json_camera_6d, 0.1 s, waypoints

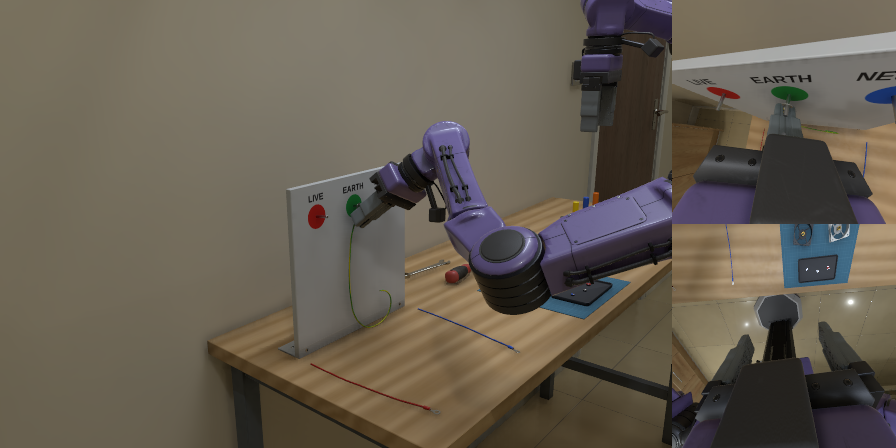R 490 -190 1145, 3 96 27, 61 -23 76, 94. L 47 -11 1151, -69 57 44, 64 20 74, 4. Camera 1340, -3 -96 -27
{"right": {"position": [0.490, -0.190, 1.145], "rotation": [-0.793, -0.137, 0.594, 0.609, -0.231, 0.759], "gripper": 0.094}, "left": {"position": [0.047, -0.011, 1.151], "rotation": [-0.334, -0.794, 0.507, 0.641, 0.203, 0.740], "gripper": 0.004}}

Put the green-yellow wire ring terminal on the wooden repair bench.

{"right": {"position": [0.490, -0.191, 1.146], "rotation": [-0.793, -0.138, 0.594, 0.609, -0.231, 0.759], "gripper": 0.094}, "left": {"position": [0.052, -0.013, 1.148], "rotation": [-0.333, -0.794, 0.509, 0.640, 0.206, 0.740], "gripper": 0.000}}
